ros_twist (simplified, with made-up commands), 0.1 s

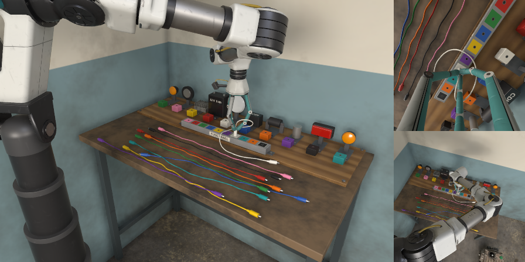R 487 -508 75, 0 0 -100, 88 -47 0, 1, tips 0 -5 199, 7 3 199, -7 5 200. Base. Camera -589 -516 608, 88 13 -46, 14 -99 -1

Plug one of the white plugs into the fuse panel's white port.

twist: {linear: {x: 0.000, y: 0.000, z: 0.000}, angular: {x: 0.00, y: 0.00, z: 0.00}}
gripper: {position: 0.000}
thumb: {thumb_x: 0.000, thumb_y: -0.027, thumb_z: 0.007}
index: {index_x: 0.019, index_y: 0.013, index_z: 0.005}
middle: {middle_x: -0.023, middle_y: 0.014, middle_z: 0.006}
cmd_vel: {linear: {x: 0.000, y: 0.000}, angular: {z: 0.00}}
